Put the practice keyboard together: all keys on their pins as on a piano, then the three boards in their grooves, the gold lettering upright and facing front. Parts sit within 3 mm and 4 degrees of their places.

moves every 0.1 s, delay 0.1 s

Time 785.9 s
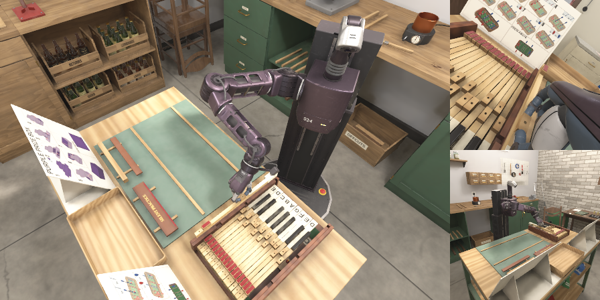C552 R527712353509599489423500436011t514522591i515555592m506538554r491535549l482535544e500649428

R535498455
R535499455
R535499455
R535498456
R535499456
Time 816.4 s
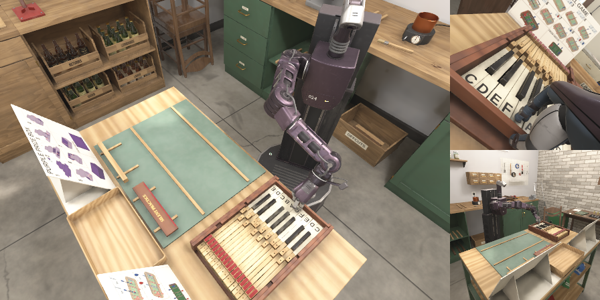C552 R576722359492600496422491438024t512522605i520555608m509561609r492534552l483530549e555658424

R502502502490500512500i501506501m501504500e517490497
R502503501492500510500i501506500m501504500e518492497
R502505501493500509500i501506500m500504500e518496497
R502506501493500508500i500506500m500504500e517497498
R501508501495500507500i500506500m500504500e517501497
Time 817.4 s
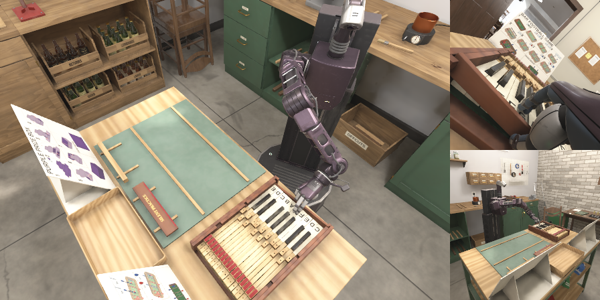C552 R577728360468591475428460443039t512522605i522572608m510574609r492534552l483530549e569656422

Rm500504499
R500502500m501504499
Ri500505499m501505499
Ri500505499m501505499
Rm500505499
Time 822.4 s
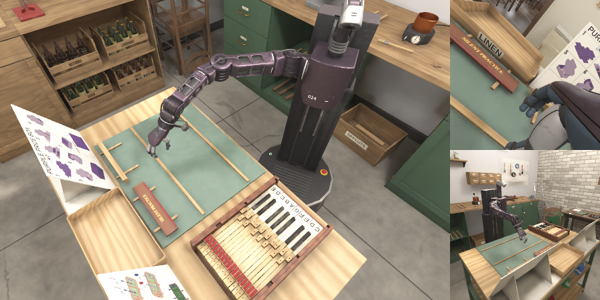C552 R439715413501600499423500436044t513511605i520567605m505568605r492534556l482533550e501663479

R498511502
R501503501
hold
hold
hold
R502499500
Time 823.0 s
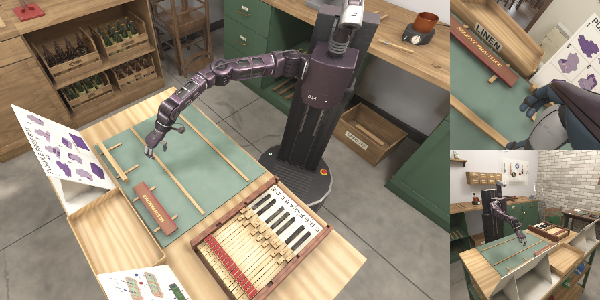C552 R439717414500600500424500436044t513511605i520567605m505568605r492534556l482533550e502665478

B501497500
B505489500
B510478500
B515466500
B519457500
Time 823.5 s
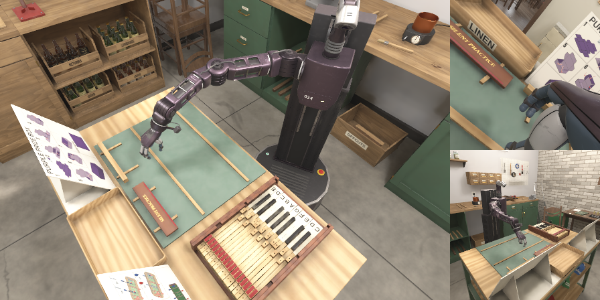C552 R427717414500600500424500436044t513511605i520567605m505568605r492534556l482533550e492665478

B522451500
B523449501
B523449501
B522450500
B519456500
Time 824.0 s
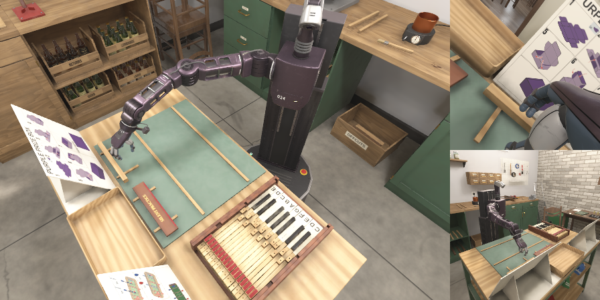C552 R399717413500600500424500435044t513511605i520567605m505568605r492534556l482533550e462665478

B515464500
B511474500
B506487500
hold
hold
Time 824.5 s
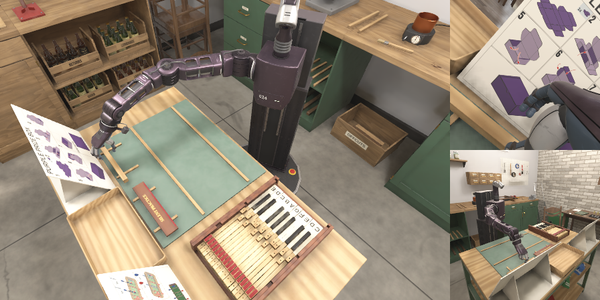C552 R386717413500600500424500435044t513511605i520567605m505568605r492534556l482533550e449665478

hold
hold
hold
hold
hold
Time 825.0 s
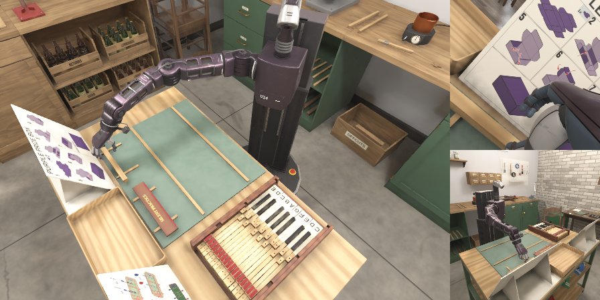C552 R387717414500600500424500435044t513511605i520567605m505568605r492534556l482533550e450665478

R501506501t500505500i500495500m500495500
R500515502
R500521501t500505500i500495500m500495500
R501523501t500505500i500495500m500495500
R502520501t500505500i500496500m500495500
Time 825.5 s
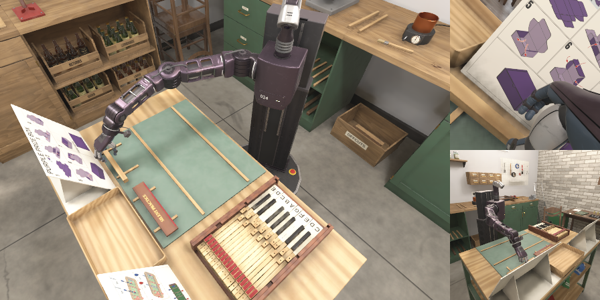C552 R386727414500600500424500435030t513518605i520560605m505560605r492534556l482533550e450669476

R502515501t500505500i500495500m500495500
R502510500t500505500i500496500m500495500
R501506500t500505500i500496500m500495500
Rt500505500i500495500m500495500
Rt500503500i500495500m500495500
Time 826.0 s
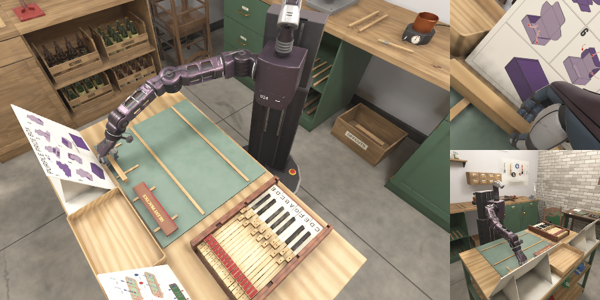C552 R386731414500600500424500435018t513523605i520554605m505554605r492534556l482533550e450673475

R502499501t500500499i500495500m501500500
Rt500506498i500499499m500498499
Rt501514496i499497498m500496497r500500498l500500498
Rt502519495i499494498m499492497l501500498
Rt502518495i499492498r500500497
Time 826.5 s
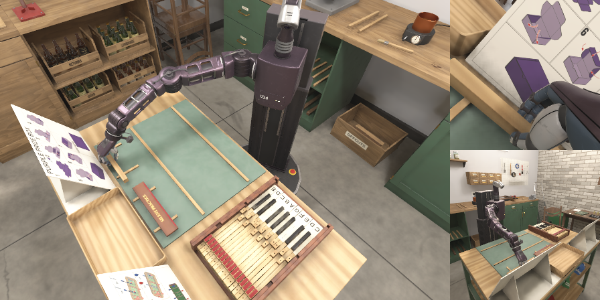C552 R386731414500600500424500435015t513526604i520554605m505553605r492534554l482533549e450672475

Rt501516495l501500498
Rm500491496r500500498
Rr500500498l500500498
Rr500500498l500500498
R503498500
Rr500500498l500500498
hold
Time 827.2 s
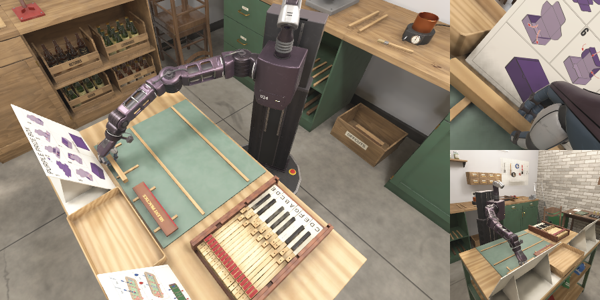C552 R387731414500600500424500435015t513526604i520553605m506553605r492534550l482533545e450672476

hold
Rr500501499l501499501
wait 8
R502490501
R502480501
R502471501
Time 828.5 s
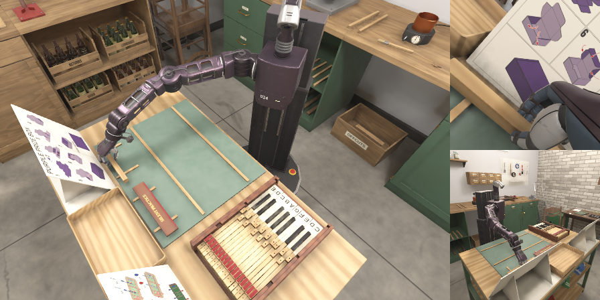C552 R387727414500600500424500435015t513526605i520553605m506553605r492534549l483532545e450670477

R503466500
R511465495
R520470489501500499500e500479503
R531481483502500498500
R539491477502500498500
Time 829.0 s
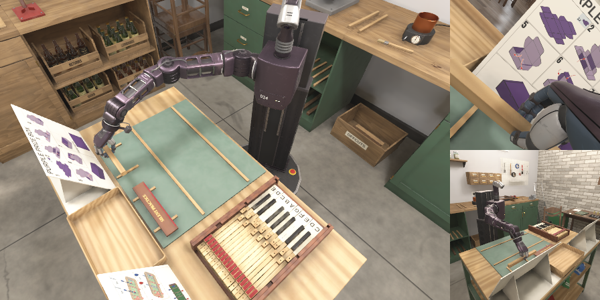C552 R394712409501600501424502436015t513526604i520553605m506553605r492534549l483532545e449660479

R542497475502500498500
R544499475502500498500
R544499475502500498500
R543499476501500498500e505494485
R543499475501500498500e507493482
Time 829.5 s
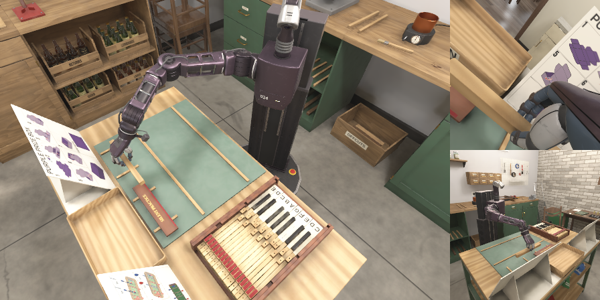C552 R415712397504600504424506436015t513526604i520553605m506553605r492534549l483532545e451657474

R542499475502500497500e509494478
R542499475e510495477
R544499475502500498500e512495477
R543498476502500498500e513497475
R543498475502499497500e515498474
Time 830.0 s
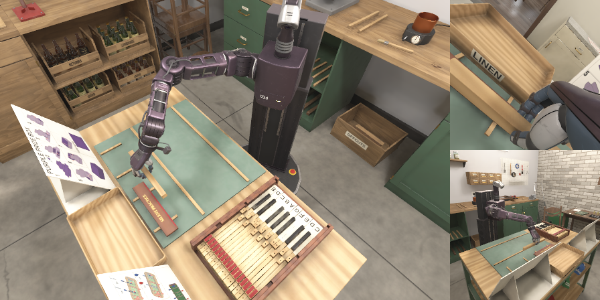C552 R437712384508599507424511436015t513526604i520553605m506553605r492534549l483532545e457654461

R543499475e517497473
R543499476501500498500e519496472
R543499476501500498500
R542499476502500498500
R543499475502500498500
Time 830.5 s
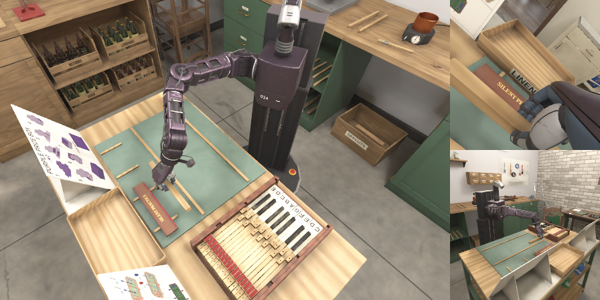C552 R462712369512599511425517436015t513526604i520553605m506553605r492534549l483532545e468653447

R543499475502500498500
R542499475501500498500
R543499475501500498500
R542499476501500498500
R540500477501500498500e541506474
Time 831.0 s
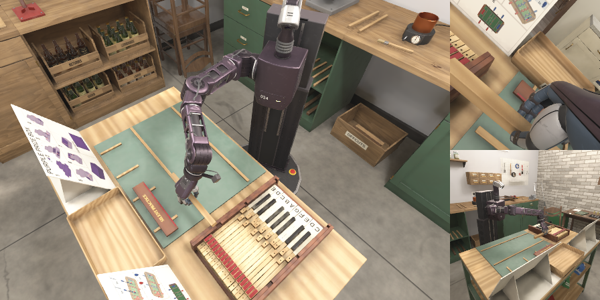C552 R482712357516598514425521437015t513526604i520553605m506553605r492534549l483532545e485657432

R530503483501500499500
R519506490
R509505496
hold
hold
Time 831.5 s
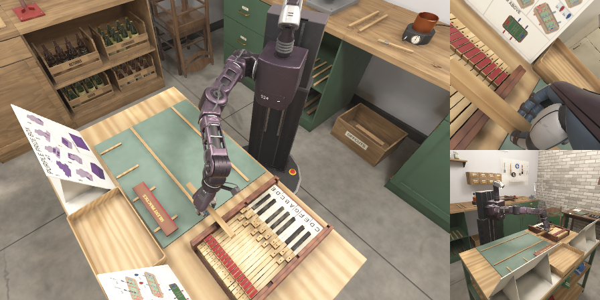C552 R494714350518597515426523437015t513526604i520553605m506553605r492534549l483532545e496659427

hold
hold
hold
R500499501
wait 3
B502503500
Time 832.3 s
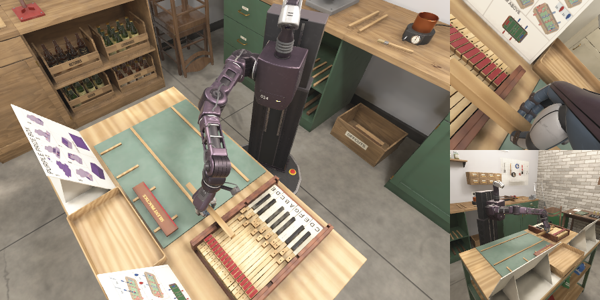C552 R493714350518597515426523437015t513526604i520553605m506553605r492534549l483532545e495659427

B506513500
B512526500
B519538500
R504500497501500500500 B523546500
B525551500
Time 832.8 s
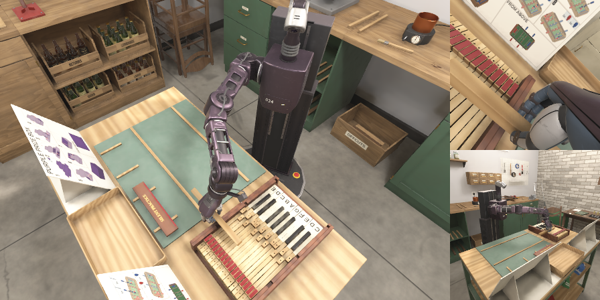C552 R504714337518597515426523437015t513526604i520553605m506553605r492534549l483532545e507660413

B526552500
B524549500
B520542500
B515530499
B509517500
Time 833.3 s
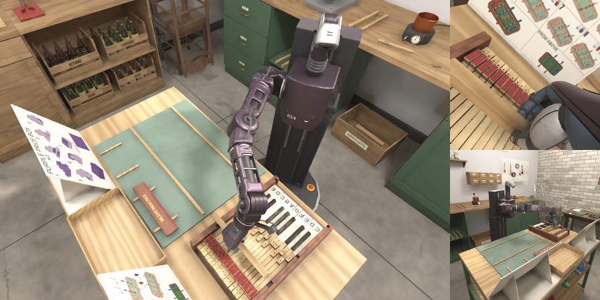C552 R522714316518597516426524438015t513526604i520553605m506553605r492534549l483532545e524659393

hold
hold
hold
hold
hold
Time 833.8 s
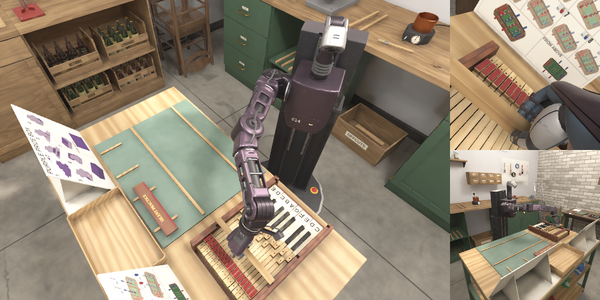C552 R522713316518597515426524438015t513526604i520553605m506553605r492534549l483532545e525660392

hold
hold
R501504500
R502509499
R502510499
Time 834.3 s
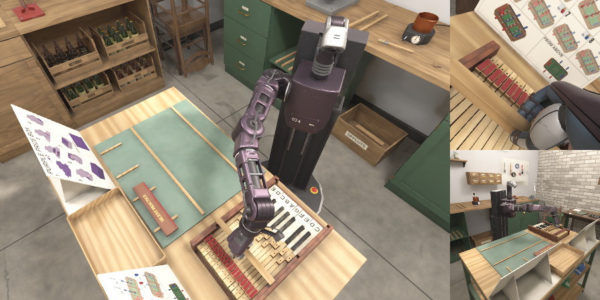C552 R522716315518597516426524437015t513526604i520553605m506553605r492534549l483532545e526661391

R500506500
R499505500
R498505500
R498503502
R497502504
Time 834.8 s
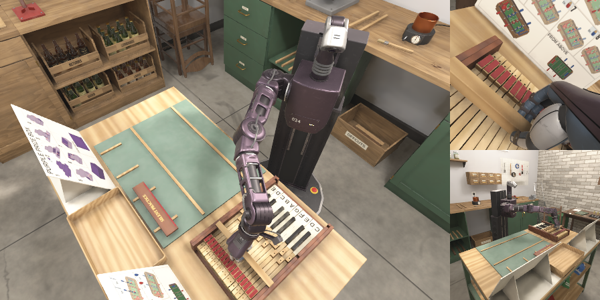C552 R521719315518597516426524437015t513525605i520553605m506553605r492534549l483532545e526663391

R497500503
R497499501
R499499500499500502500
R500500500497500503500
R501501500496500505500
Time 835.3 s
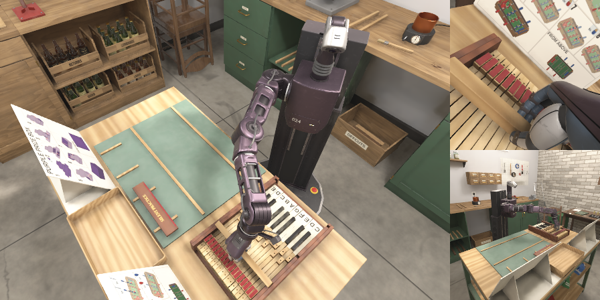C552 R521719315516598514425521437015t513525605i520553605m506553605r492534549l483532545e524663392

R502502500495500507500
R503503501493500508500
R503503502493500508500
R503504502493500507500
R503504503494500507500
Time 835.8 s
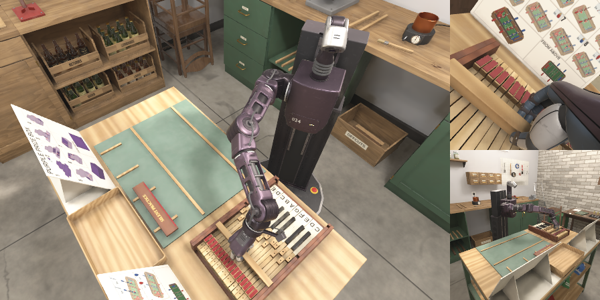C552 R521721315504600504424506435015t513524605i520552605m506552605r492534549l483532545e520660394

R503502502
R502500501499500502500
hold
R502500501500500500500
hold
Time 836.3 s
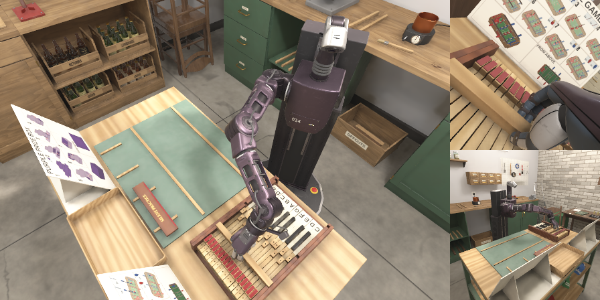C552 R522722315499600499424499435015t513525605i520552605m506552605r492534549l483532545e520659394

Rt501513496i499495498m500494497
Rt500504499i500498499m500498499
Rt500499500i500501500m500501500
R501500500t500496500i500503500m500503500
Rt500495500i500505500m500504500
Rt500483500i500516500m500516500r500500502l500500502
Rt500484500i500517500m499517500r500500503l500500503
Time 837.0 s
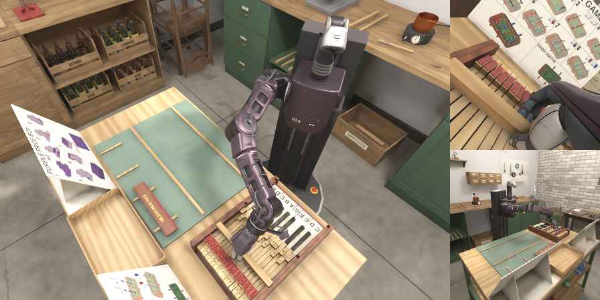C552 R522722315499600499424499435025t513520605i520558605m506557605r492534549l483532545e520659394

Rl500500502
Rt500496500i500505500r499500502l500500501
Rt500499500l500500501
Rr500500502
Rr500500502l500500501
R501498501
R501491501r500500502e502492499
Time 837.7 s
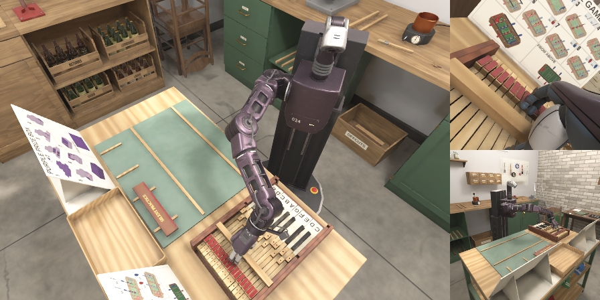C552 R522722316499600499424499435054t512506605i520573605m505573605r492534554l482532549e520659394

R500482501l500501501
R494475504
R485473509
R472481517
R461493524
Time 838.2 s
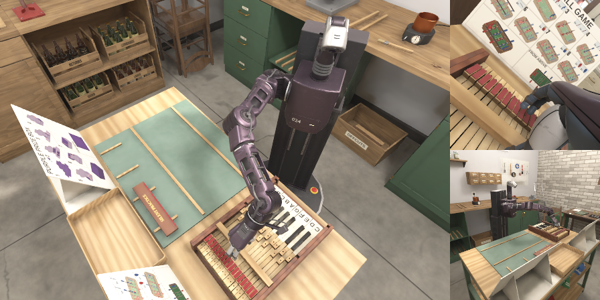C552 R517712318499600499424499435054t512506605i520573605m505573605r492534555l482533550e514652399

R455499527e465493527
R455500526e469494528
R455499526e471497528
R455499527e472499529
R455499526e475500529
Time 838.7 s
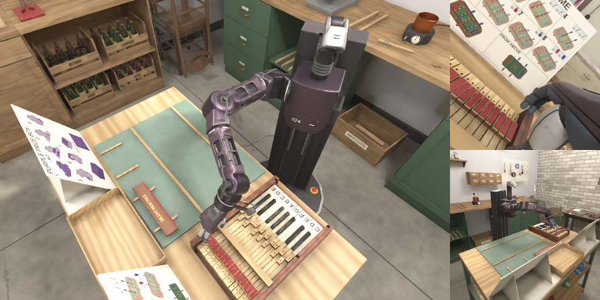C552 R490711333499600499424499435054t512506605i520573605m505573605r492534555l482533550e496649414

R454499526
R455500526
R455499527
R455499527500500501500
R455499526
